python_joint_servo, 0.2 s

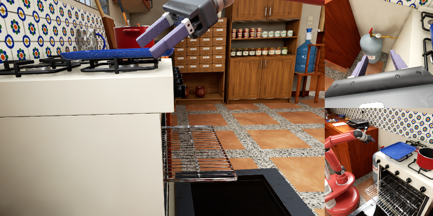R joints -9 -20 -49 87 30 75 104, 370 -219 963, 79 22 -58, 43 -87 25, 63. Torso joints 164. Camera 332 224 968, 4 -96 -28, -100 -3 -4
arm.servo_j([-0.159, -0.346, -0.850, 1.524, 0.530, 1.305, 1.821])
arm.gripper.move(0.063)
torso.move(0.164)

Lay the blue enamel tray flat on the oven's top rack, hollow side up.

arm.servo_j([-0.060, -0.213, -0.805, 1.378, 0.429, 1.232, 1.948])
arm.gripper.move(0.057)
